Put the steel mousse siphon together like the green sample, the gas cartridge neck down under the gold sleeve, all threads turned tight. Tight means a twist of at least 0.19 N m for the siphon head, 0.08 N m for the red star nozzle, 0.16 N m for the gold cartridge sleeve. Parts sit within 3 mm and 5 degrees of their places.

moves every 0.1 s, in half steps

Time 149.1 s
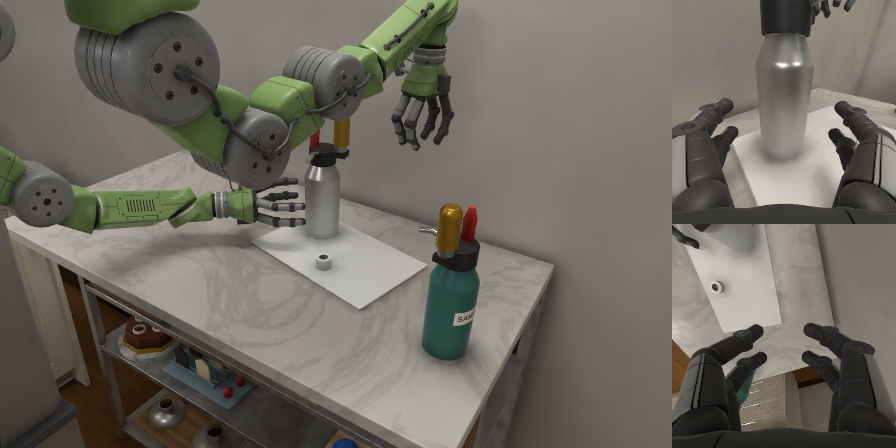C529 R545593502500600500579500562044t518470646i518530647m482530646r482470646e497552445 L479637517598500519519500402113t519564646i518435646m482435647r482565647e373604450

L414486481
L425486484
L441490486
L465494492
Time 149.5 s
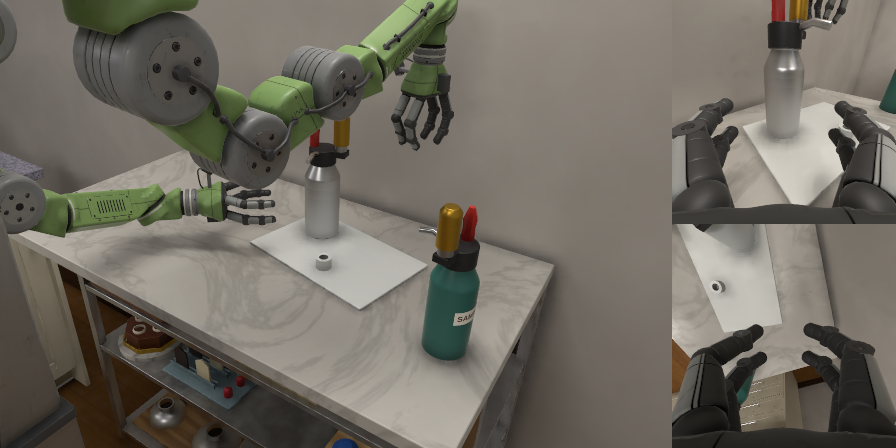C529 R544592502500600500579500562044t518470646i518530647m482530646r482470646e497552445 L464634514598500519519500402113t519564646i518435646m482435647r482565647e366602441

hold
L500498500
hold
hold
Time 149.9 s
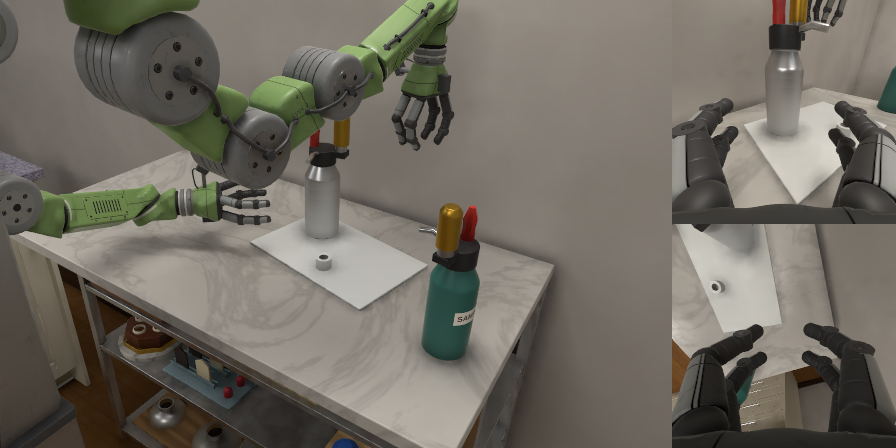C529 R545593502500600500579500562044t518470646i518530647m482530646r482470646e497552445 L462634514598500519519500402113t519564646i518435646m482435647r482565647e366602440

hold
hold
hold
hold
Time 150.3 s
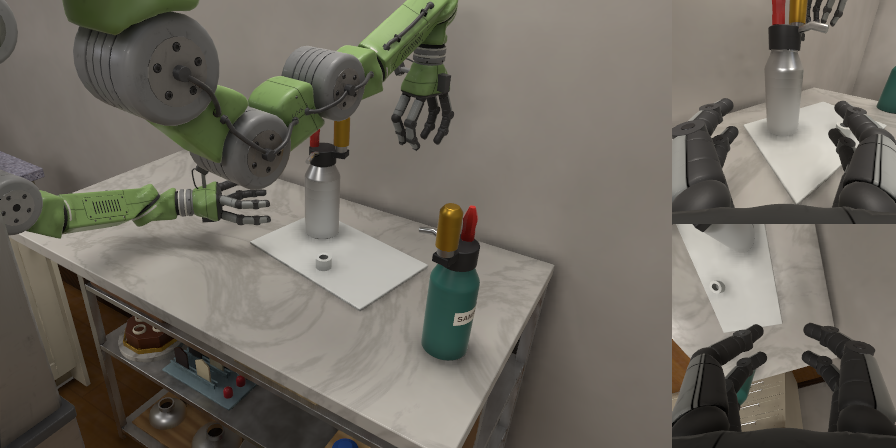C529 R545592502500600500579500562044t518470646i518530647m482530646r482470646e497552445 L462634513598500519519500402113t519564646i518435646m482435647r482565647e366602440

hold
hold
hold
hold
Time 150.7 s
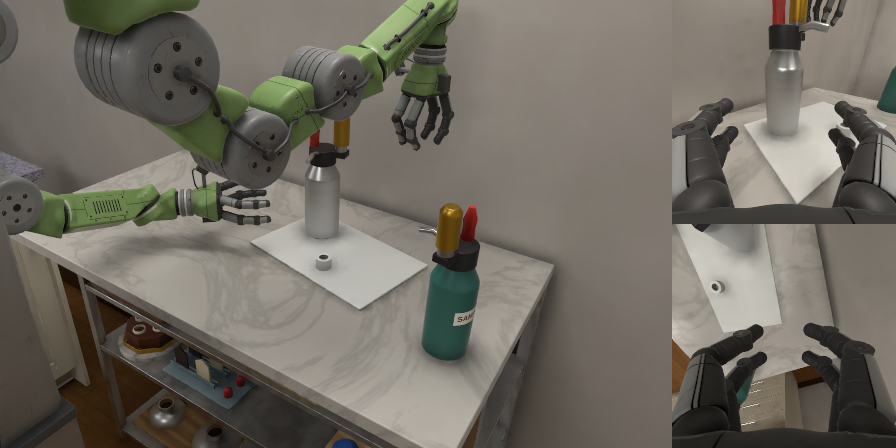C529 R545593502500600500579500562044t518470646i518530647m482530646r482470646e497552445 L462634514598500519519500402113t519564646i518435646m482435647r482565647e366602440

hold
hold
hold
hold
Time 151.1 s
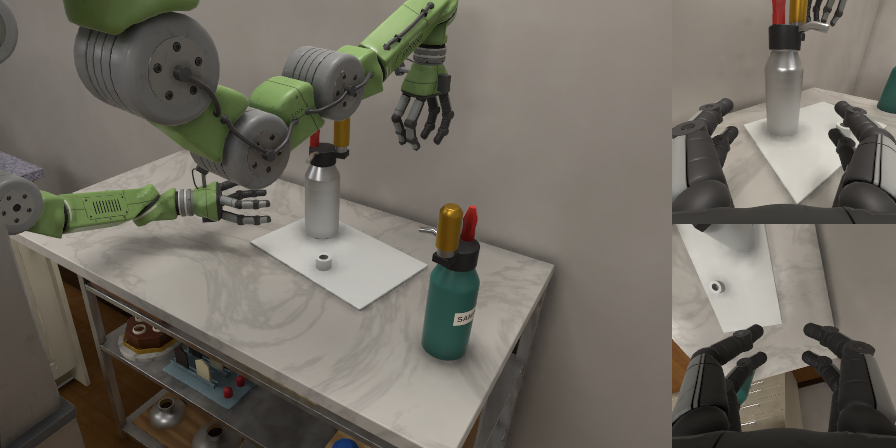C529 R545593502500600500579500562044t518470646i518530647m482530646r482470646e497552445 L462634513598500519519500402113t519564646i518435646m482435647r482565647e366602440

done
